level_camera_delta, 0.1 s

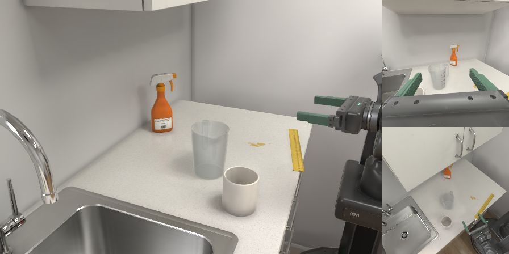R 297 302 774, -79 10 60, 60 -4 80, 110. Camera 558, 0 42 91, 100 0 0

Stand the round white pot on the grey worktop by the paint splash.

R489510494496497493500
